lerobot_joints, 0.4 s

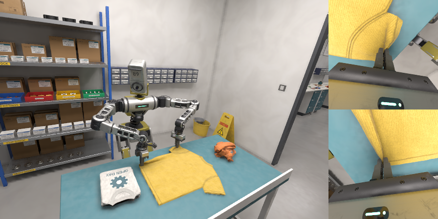R joints 90 34 -104 96 88 -76 -28, 456 -134 825, 0 0 -100, 100 0 0, 4. L joints 94 55 -111 120 83 -74 -4, 371 211 826, 1 0 -100, -94 -34 -1, 4. Torso joints 357. Base. Camera 1288 -494 1555, -80 49 -34, 49 87 8
{"right_j1.pos": 89.6, "right_j2.pos": 33.7, "right_j3.pos": -103.9, "right_j4.pos": 95.9, "right_j5.pos": 88.0, "right_j6.pos": -76.1, "right_j7.pos": -27.6, "right_grip.pos": 4, "left_j1.pos": 94.0, "left_j2.pos": 54.8, "left_j3.pos": -110.5, "left_j4.pos": 119.8, "left_j5.pos": 83.0, "left_j6.pos": -73.6, "left_j7.pos": -4.3, "left_grip.pos": 4, "t1.pos": 356.8, "forward.pos": 0.0, "left.pos": 0.0, "turn_left.pos": 0.0}

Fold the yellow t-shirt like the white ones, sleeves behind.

{"right_j1.pos": 89.6, "right_j2.pos": 37.5, "right_j3.pos": -104.3, "right_j4.pos": 106.8, "right_j5.pos": 85.4, "right_j6.pos": -76.4, "right_j7.pos": -20.0, "right_grip.pos": 6, "left_j1.pos": 93.3, "left_j2.pos": 59.1, "left_j3.pos": -111.2, "left_j4.pos": 129.4, "left_j5.pos": 79.3, "left_j6.pos": -74.6, "left_j7.pos": 1.5, "left_grip.pos": 5, "t1.pos": 356.8, "forward.pos": 0.0, "left.pos": 0.0, "turn_left.pos": 0.0}
